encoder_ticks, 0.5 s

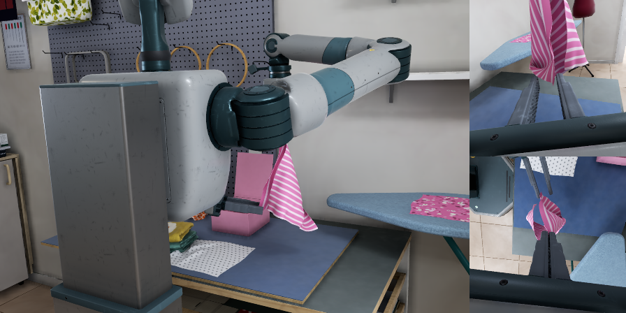R joints 104 25 -84 106 105 -98 -6, 540 -64 447, 0 -1 -100, 100 -2 0, 1. L joints 45 49 -85 119 130 6 -79, 519 7 208, 40 -90 -17, -91 -41 0, 31. Torso joints 739. Base. Camera -723 -638 657, 85 50 -20, 50 -87 -4
3226,2329,1096,3249,3242,930,1975,1,2560,2605,1081,3397,3525,2121,1149,31,739,0,0,2048

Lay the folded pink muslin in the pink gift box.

3226,2329,1096,3249,3242,930,1975,0,2559,2605,1081,3398,3525,2122,1150,21,739,0,0,2048
